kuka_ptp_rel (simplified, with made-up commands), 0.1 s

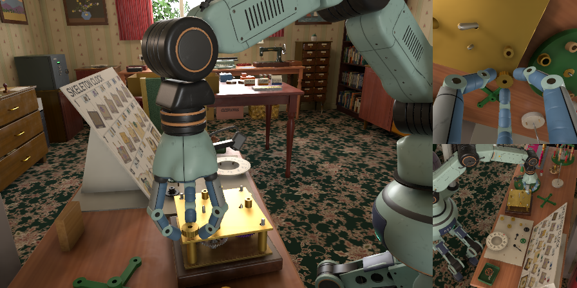R joints -51 35 69 -9 69 -58, 371 462 95, 0 0 -100, -37 93 0, 30, tips 0 -23 147, 20 11 147, -20 12 147. Torso joints 143. Base. Camera 200 816 360, 32 -89 -33, -94 -33 -2

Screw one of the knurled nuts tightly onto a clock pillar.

PTP_REL {A1 0.02, A2 0.09, A3 -0.19, A4 0.06, A5 0.24, A6 -12.01}
GRIP(30.1)
